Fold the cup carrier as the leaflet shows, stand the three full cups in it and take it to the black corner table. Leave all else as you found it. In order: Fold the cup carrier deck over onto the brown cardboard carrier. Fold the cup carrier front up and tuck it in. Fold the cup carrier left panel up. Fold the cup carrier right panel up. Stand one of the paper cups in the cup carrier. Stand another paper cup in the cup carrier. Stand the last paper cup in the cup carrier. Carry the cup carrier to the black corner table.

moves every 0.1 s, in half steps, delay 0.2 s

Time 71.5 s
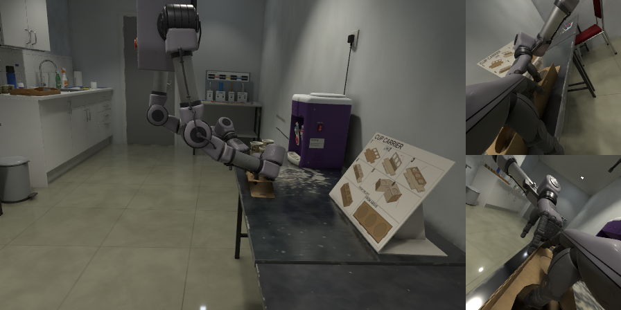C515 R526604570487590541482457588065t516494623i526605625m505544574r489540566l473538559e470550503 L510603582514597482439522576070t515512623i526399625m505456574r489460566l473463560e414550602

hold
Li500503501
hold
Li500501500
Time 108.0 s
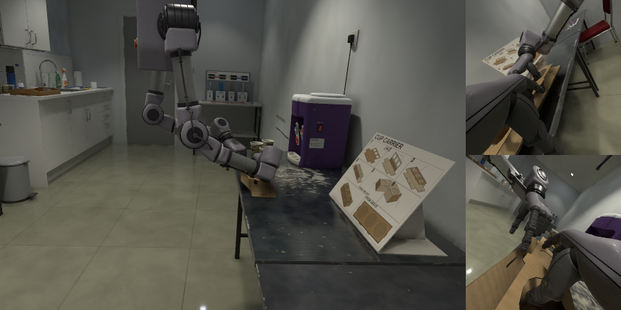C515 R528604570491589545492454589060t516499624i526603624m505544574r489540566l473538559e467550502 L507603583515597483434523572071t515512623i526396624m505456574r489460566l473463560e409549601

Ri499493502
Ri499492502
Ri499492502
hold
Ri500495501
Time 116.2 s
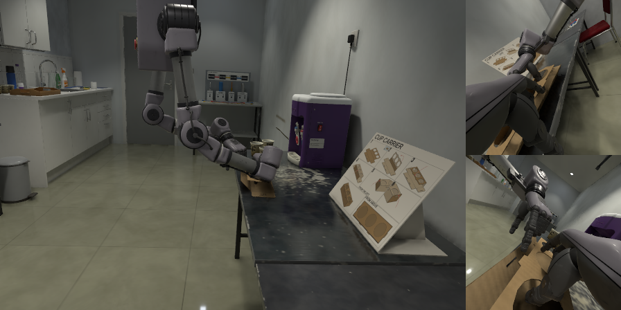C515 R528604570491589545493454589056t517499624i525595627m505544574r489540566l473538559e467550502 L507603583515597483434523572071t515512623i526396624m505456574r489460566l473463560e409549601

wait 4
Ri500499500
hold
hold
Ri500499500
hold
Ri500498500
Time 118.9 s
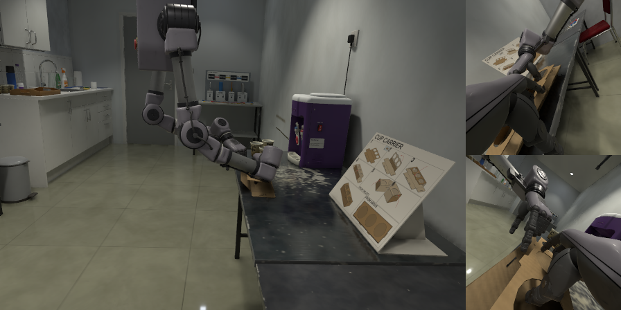C515 R528604570491589545493454589056t517499624i525595627m505544574r489540566l473538559e467550502 L507603583515597483434523572071t515512623i526396624m505456574r489460566l473463560e409549601

hold
hold
hold
Ri500498500
Ri500499500
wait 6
R494522506507498500500 L495498504501504498500
R494522506508498503500 L493494507499510497500
R494522506507496507500 L484488513499518494500
R496524507505492511500 L479490517498522492500
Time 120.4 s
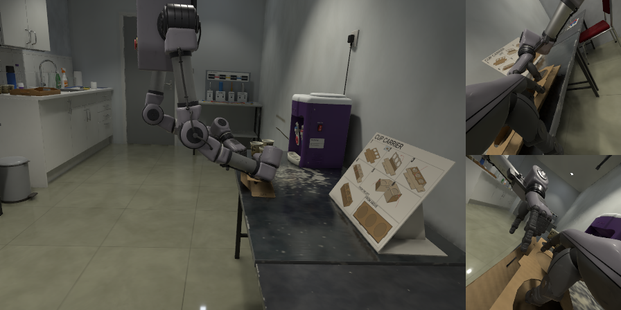C515 R528604570491589545493454589055t517499624i525595627m505544574r489540566l473538559e467550502 L507603583516597483436523573071t515512623i526396624m505456574r489460566l473463560e409549601

R496526507505490515500 L471506519494520487500
R496528507505490518500 L467524521490512482500
R493528507505490518500 L471540522488506478500
R490530508505490515500 L483546518490502479500
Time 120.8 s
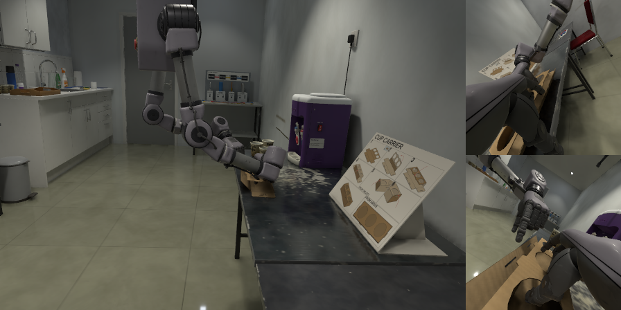C515 R528604570483589543492455589055t517499624i525595627m505544574r489540566l473538559e471550503 L504601585519596479447528580071t515512623i526395624m505456574r489460566l473463560e407549606

R488530507507494512500t494494499 L503546514492500483500
R487530506507496507500 L518538509494498487500
Rt493494499 L523522505
L519510503499500497500
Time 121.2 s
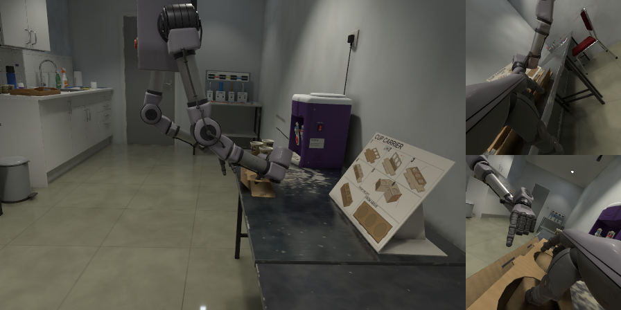C515 R528604570473587540492456590055t518500624i525595627m505544574r489540566l473538559e477548505 L502610588532590471454541579071t515512623i526395624m505456574r489460566l473463560e406549609

R485528505 L509502501
hold
Lr500500501
hold
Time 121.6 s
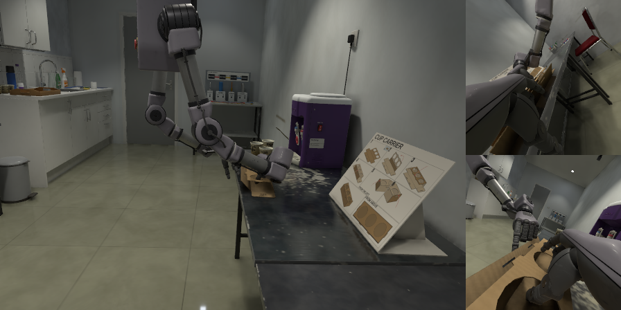C515 R528604570472587540492457590053t516501624i525595627m505544574r489540566l473538559e478548506 L506612588536588470456545578071t515512623i526395624m505456574r489460566l473463560e410550609

hold
hold
Lr500499501
hold
Ri500498501
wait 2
Ri500499500
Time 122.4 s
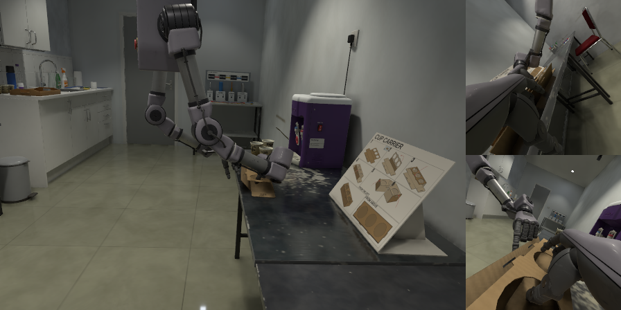C515 R528604570472587540492457590053t516501624i525595627m505544574r489540566l473538559e478548505 L506612588536588470456545578071t515512623i526395624m505456574r489460566l473463560e410550609

hold
Ri500501499
Ri500502499
hold
hold
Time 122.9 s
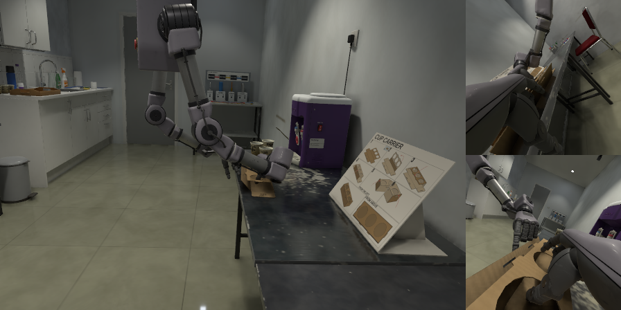C515 R528604570472587540492457590054t516501624i525596626m505544574r489540566l473538559e478548505 L506612588536588470456545578071t515512623i526395624m505456574r489460566l473463560e410550609

Rt495492499
Lr500499501
Ri500499501
Ri500498501
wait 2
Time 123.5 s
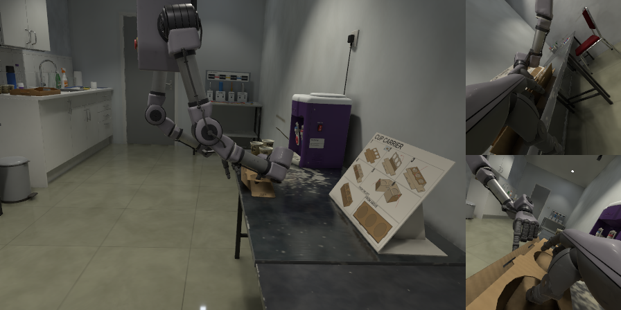C515 R528604570472587540492457590054t517501625i525597627m505544574r489540566l473538559e478548505 L506612589536588470456545578071t515512623i526395624m505456574r489460566l473463560e410550609

Ri500499500
hold
Ri500500499
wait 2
Ri500499501
Ri500497502
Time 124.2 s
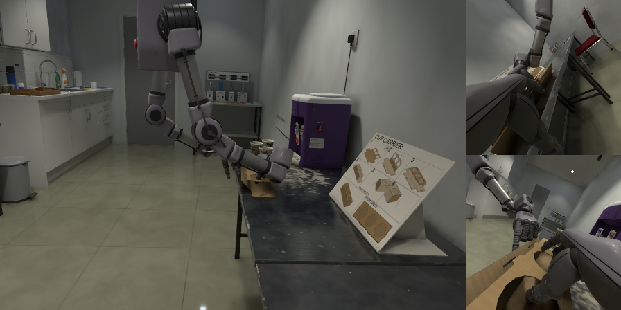C515 R528604571472587540492457590054t517501625i525597626m505544574r489540566l473538559e478548505 L506612589536588470456545578071t515512623i526395624m505456574r489460566l473463560e410550609

Ri500497501
hold
Ri500499500
Ri500503499 L500500500
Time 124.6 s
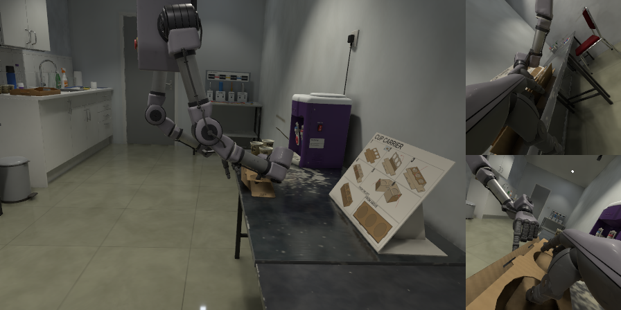C515 R528604570472587540492457590053t517501625i525595627m505544574r489540566l473538559e478548505 L506612589536588470456545578071t515512623i526395624m505456574r489460566l473463560e410550609

Ri501507498 L509490497504500512500r500500501
Ri501509497 L517476492510500521500r500501500
Ri501511497 L522468488514500526500
R485528505509500504500i501511497 L519470489513500528500
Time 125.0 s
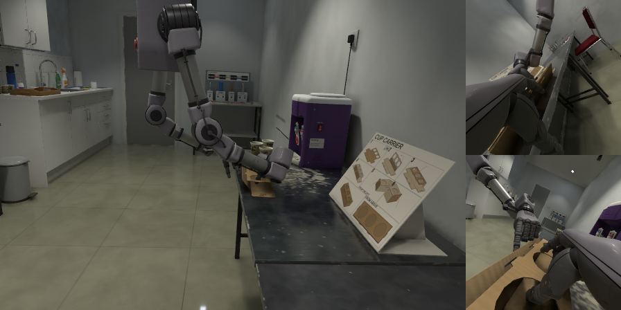C515 R528604571472587540492457590053t516501625i525594628m505544574r489540566l473538559e478548506 L507611588533590471454542578071t515512623i526395624m505456574r489460566l473463560e410550609

Ri501510497 L516476494509500523500
R485526505512500503500i501508497 L513482499506500516500r500499500
R483526503514500504500 L508486498503498509500i500498500
R483526503514500504500 L508490498503498507500
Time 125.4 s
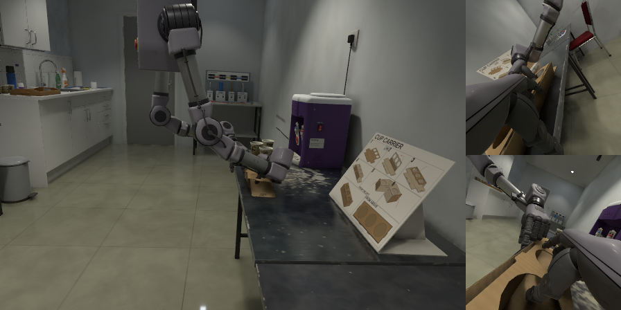C515 R529604570472587540492456590058t517501625i526606624m505544574r489540566l473538559e478548505 L511606586518596479448528581071t515512623i526397625m505456574r489461566l473463560e415551608

R483526503512500503500i500501499 L506492499503500507500i500497499
R482526505512500503500
Ri500501500 L501496503501500503500i500495498
Rt496492499
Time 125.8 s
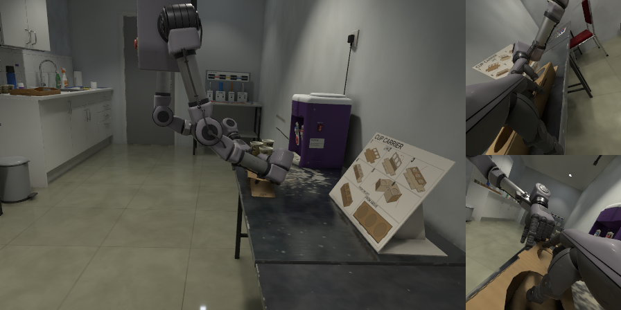C515 R528604570471585543492453588059t516501625i526606624m505544574r489540566l473538559e478548505 L513604586513597481447523582070t515512623i526398625m505456574r489460566l473463560e419551607

L496500502500498500500
R484528506i500499500 Li500496498
Rt497492498 Li500498499
Ri500498501 Li500499500
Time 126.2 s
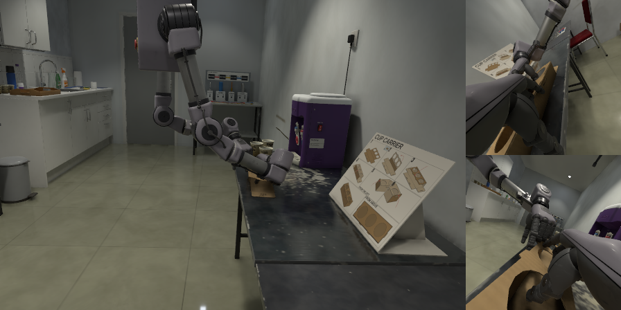C515 R528604570471585544492453588059t516501625i526608623m505544574r489540566l473538559e478548505 L513603585512597481446523581071t515512623i526396625m505456574r489460566l473463560e419551607

Ri500497501 Li500501500
R484528506 Li500503501
Ri500496501 Li499504501
Rt498492500 Li499504501
